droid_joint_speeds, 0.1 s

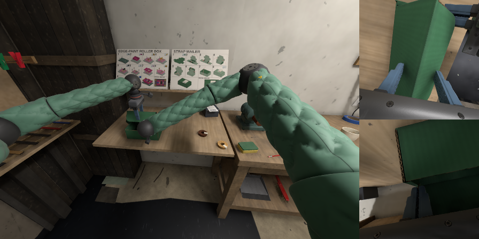R joints 106 16 -119 110 -143 86 119, 821 40 94, 85 -19 -48, 22 98 -1, 2. L joints 90 37 -82 94 87 -95 -47, 852 145 160, 6 -1 -100, -97 23 -6, 59. Torso joints 635. Base. Head -8 31. Camera 155 -11 537, 84 -12 -52, -14 -99 0

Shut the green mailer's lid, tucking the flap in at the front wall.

[0.00, 0.01, 0.00, 0.00, 0.00, -0.01, 0.00, 0.97, -0.03, 0.05, 0.02, 0.10, -0.16, 0.16, 0.03, 0.51, -0.001, 0.000, 0.000, 0.00, 0.00, 0.00]
